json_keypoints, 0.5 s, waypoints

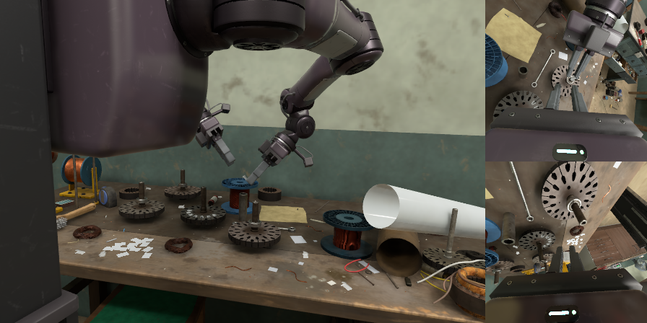R 517 -48 926, -44 52 -74, -88 -41 24, 12. L 524 24 975, -2 -66 -75, -75 -49 44, 21. Base. Camera -259 -356 1123, 90 39 -17, 40 -92 3
{"right": {"points": [569.4, -110.4, 1014.3, 531.2, -41.7, 922.2, 502.7, -54.8, 929.8]}, "left": {"points": [525.9, 102.7, 1064.9, 508.7, 13.7, 983.7, 539.4, 33.7, 965.5]}, "base": [0.0, 0.0, 0.000]}

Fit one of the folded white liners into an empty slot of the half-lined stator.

{"right": {"points": [583.2, -108.2, 1011.6, 542.1, -36.7, 922.9, 514.5, -46.8, 933.1]}, "left": {"points": [526.4, 85.4, 1045.5, 508.9, -7.0, 968.1, 541.0, 11.0, 950.3]}, "base": [-0.5, 0.1, 0.000]}
